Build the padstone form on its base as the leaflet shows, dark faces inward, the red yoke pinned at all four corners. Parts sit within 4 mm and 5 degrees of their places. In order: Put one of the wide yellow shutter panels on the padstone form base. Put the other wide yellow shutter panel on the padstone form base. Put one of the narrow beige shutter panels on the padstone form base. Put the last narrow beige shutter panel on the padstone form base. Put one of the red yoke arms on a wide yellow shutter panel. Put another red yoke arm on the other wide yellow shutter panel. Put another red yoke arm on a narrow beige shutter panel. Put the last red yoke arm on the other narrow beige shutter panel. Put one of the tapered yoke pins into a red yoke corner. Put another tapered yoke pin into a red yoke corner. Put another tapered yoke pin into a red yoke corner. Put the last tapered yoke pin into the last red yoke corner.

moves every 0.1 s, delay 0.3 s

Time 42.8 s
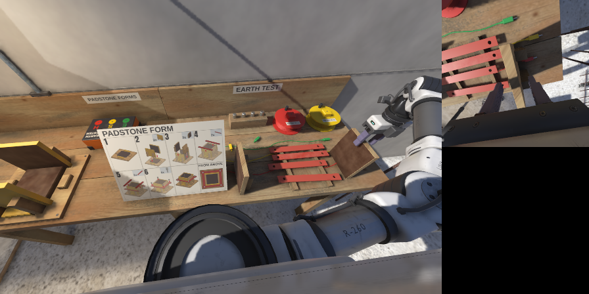C553 R640625345501600501600499509052e587572271

R500502500
hold
hold
R500500500500500500460
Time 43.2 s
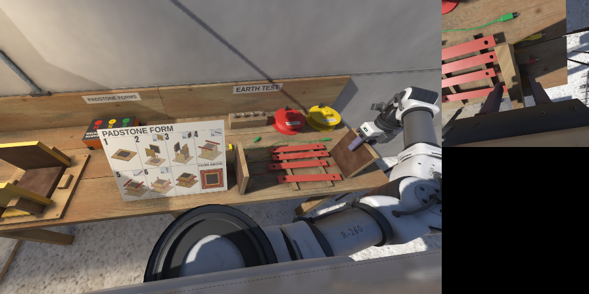C553 R640632345500600501600499509052e587575271

R500500500500500500460
R500500500500500500460
hold
R500500500500500500460
R500500500500500500472
hold
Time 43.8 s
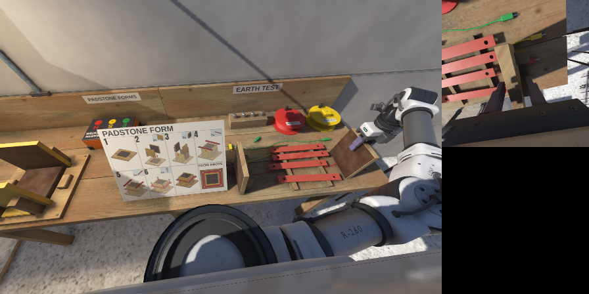C553 R640632345501600501600499509035e587575271

hold
R500496500
R500488500
R500478500
R500469500
R500468500
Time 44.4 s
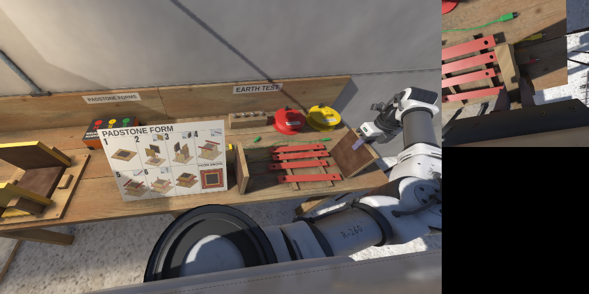C553 R639632345500600501600500509018e587575271

R500474500
R500484500
hold
hold
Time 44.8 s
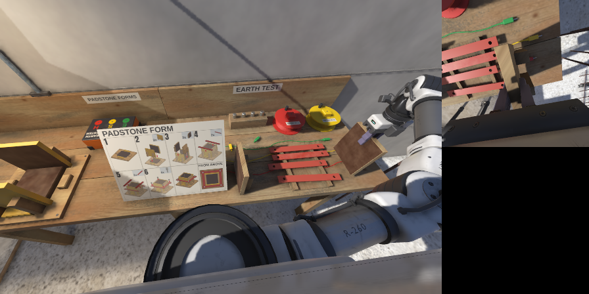C553 R640620345500600501600500509018e587569272

hold
hold
B499502500
B497506500
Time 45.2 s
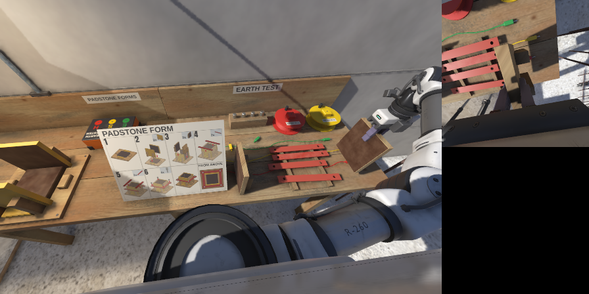C553 R640617345500600501600499509018e586568272

B494511500
B492516500
B490521500
B488525500
B486528501
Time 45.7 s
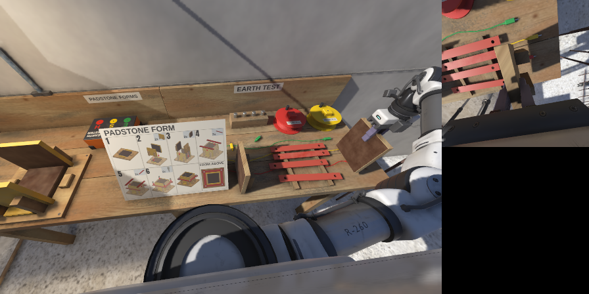C553 R640618345500600501600500509018e586568272

B485532501
B483535500
B481538500
B480540500
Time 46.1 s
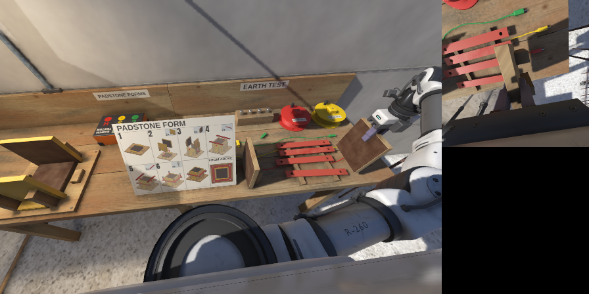C553 R640618345500600501600500509018e586568272

B479542500
B479544500
B478545501
B478546501
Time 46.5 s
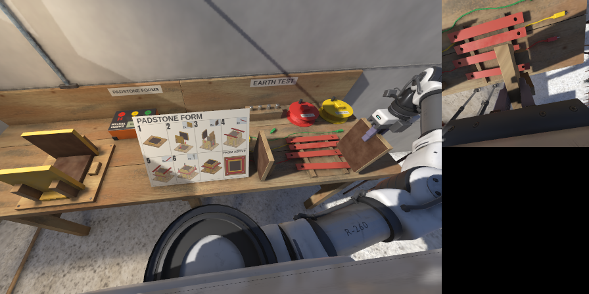C553 R640618345500600501600500509018e586568272

B477546500
B477546500
B478545500
B479544501
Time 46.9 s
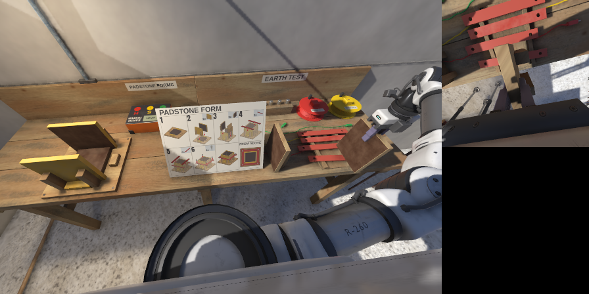C553 R640617345500600501600499509018e586568272

B480542500
B480539500
B481537500
B483534501
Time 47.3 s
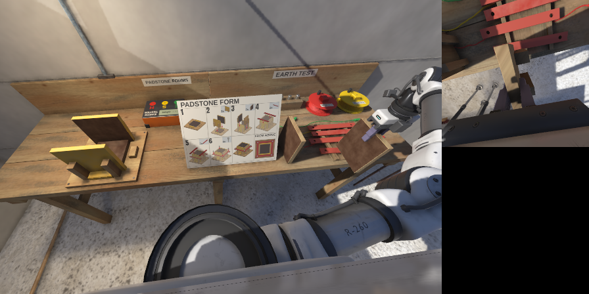C553 R640617345500600501600499509018e587568272

B485531501
B487527500
B489523500
B491518500
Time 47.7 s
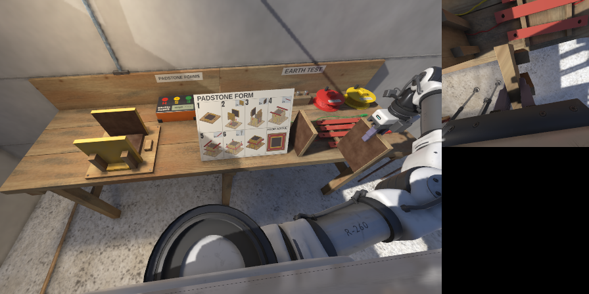C553 R640617345500600501600499509018e586568272

B493514500
B495510500
hold
hold
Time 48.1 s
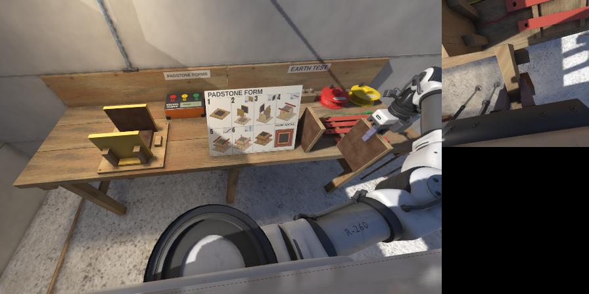C553 R640617345501600501600499509018e587568272

hold
hold
hold
hold
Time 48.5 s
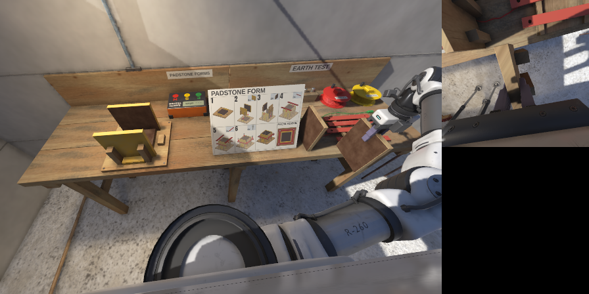C553 R640617345501600501600499509018e587568272

hold
hold
B505502500
B516507500
B529512500
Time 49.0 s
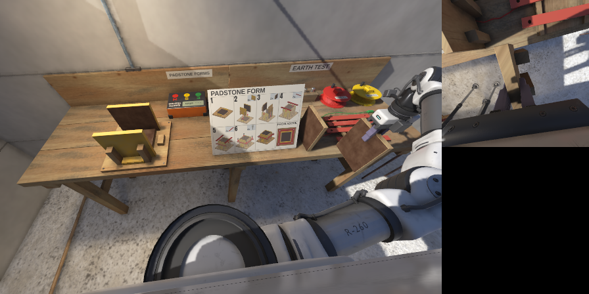C553 R640617345500600501600499509018e586568272

B535514500
B529511500
B514506500
hold
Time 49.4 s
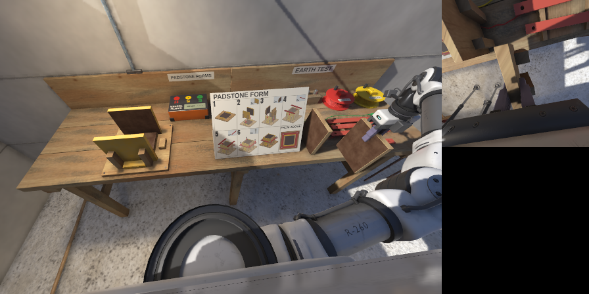C553 R640617345500600501600500509018e587568270

hold
hold
hold
hold
